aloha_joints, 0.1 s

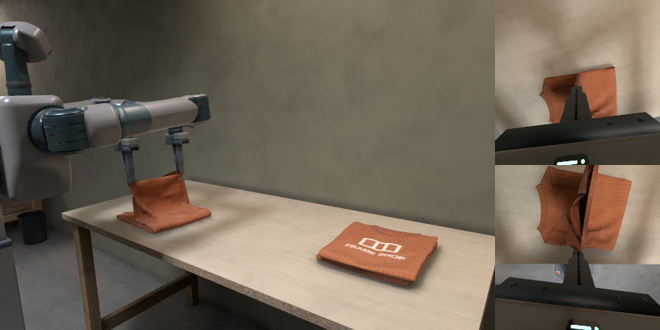R joints 95 8 -92 118 -85 91 115, 421 40 185, 0 -8 -100, -10 -99 8, 3. L joints 96 17 -96 84 98 -82 -119, 654 16 184, 0 -8 -100, -10 -99 8, 2. Torso joints 710. Base. Camera -356 -1199 503, 76 62 -19, 63 -78 -3
[1.674, 0.294, -1.680, 1.469, 1.708, -1.429, -2.079, 0.02, 1.666, 0.142, -1.608, 2.061, -1.479, 1.581, 2.015, 0.02, 0.710, 0.000, 0.000, 0.000]

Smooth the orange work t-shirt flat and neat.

[1.725, 0.199, -1.658, 1.402, 1.747, -1.481, -2.049, 0.00, 1.719, 0.251, -1.549, 2.150, -1.402, 1.604, 1.999, 0.00, 0.709, 0.000, 0.000, 0.000]
